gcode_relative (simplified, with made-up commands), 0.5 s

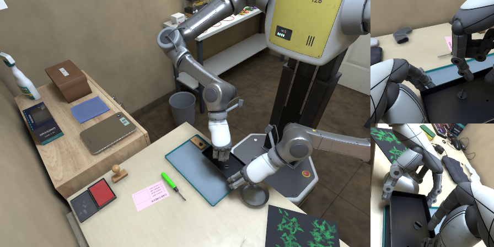R 531 43 98, -1 -6 -100, 59 80 -5, 6, tips 16 35 134, 17 67 135, 7 48 79, -11 43 71. L 521 128 59, -4 -46 -89, -100 -1 4, 82, tips 11 -2 134, 26 -100 135, 7 -100 135, -11 -47 60. Base. Camera 919 392 777, -40 -59 -70, -77 63 -8

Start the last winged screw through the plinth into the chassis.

T1 G91 G1 X-5.7 Y-63.4 Z-1.9 A0.5 B0.8 C40.9 S6.3
T2 G91 G1 X0.2 Y-0.4 Z0.0 A0.0 B0.0 C0.0 S67.2
